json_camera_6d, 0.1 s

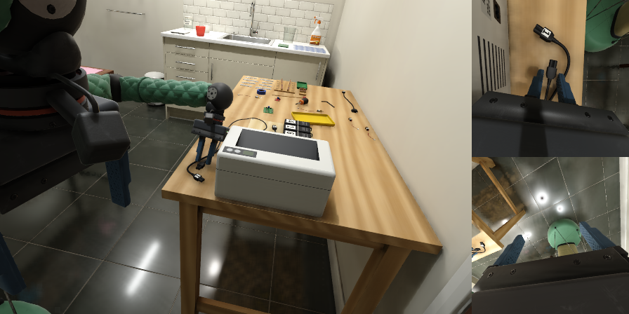R -158 70 267, -10 85 51, -40 44 -81, 110. L -105 8 888, -26 96 11, -92 -28 28, 27. Base. Camera 493, 9 -85 -51
{"right": {"position": [-0.158, 0.070, 0.267], "rotation": [0.911, 0.282, -0.300, -0.400, 0.436, -0.806], "gripper": 0.110}, "left": {"position": [-0.105, 0.008, 0.888], "rotation": [-0.300, 0.025, -0.954, -0.919, -0.275, 0.282], "gripper": 0.027}, "base": [0.000, 0.000, 0.000]}

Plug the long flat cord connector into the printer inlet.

{"right": {"position": [-0.158, 0.070, 0.267], "rotation": [0.911, 0.282, -0.300, -0.400, 0.436, -0.806], "gripper": 0.110}, "left": {"position": [-0.107, 0.014, 0.889], "rotation": [-0.299, 0.027, -0.954, -0.920, -0.274, 0.280], "gripper": 0.027}, "base": [0.000, 0.000, 0.000]}
